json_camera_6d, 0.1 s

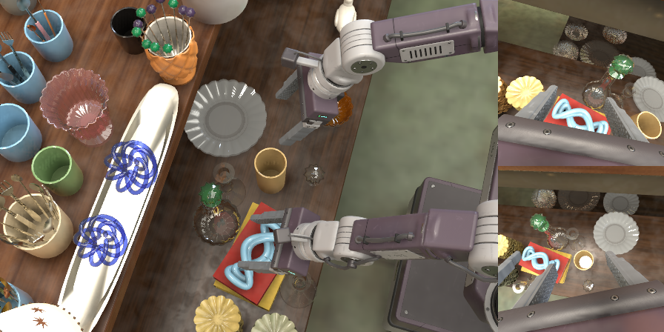R 69 -92 1196, -40 34 85, -6 -94 34, 83. L 7 145 1213, -63 10 77, 26 -91 33, 81. Camera 1446, -4 -35 -94
{"right": {"position": [0.069, -0.092, 1.196], "rotation": [-0.916, -0.089, -0.391, -0.055, -0.937, 0.344], "gripper": 0.083}, "left": {"position": [0.007, 0.145, 1.213], "rotation": [-0.734, -0.406, -0.544, 0.260, -0.908, 0.327], "gripper": 0.081}}

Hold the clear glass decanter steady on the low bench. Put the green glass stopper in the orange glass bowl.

{"right": {"position": [0.039, -0.055, 1.202], "rotation": [-0.866, -0.085, -0.493, -0.107, -0.931, 0.349], "gripper": 0.079}, "left": {"position": [-0.002, 0.137, 1.235], "rotation": [-0.643, -0.472, -0.603, 0.351, -0.882, 0.315], "gripper": 0.076}}
